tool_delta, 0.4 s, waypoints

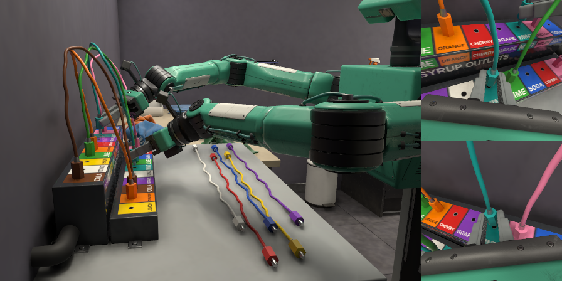R -293 180 968, -69 48 -54, -61 0 79, 20. L -185 245 878, -84 47 27, 31 0 95, 19. Base. Camera 335, 0 23 97, 100 0 0

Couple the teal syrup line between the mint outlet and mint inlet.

R486499507500500500481 L486500508499500501481 B500500500
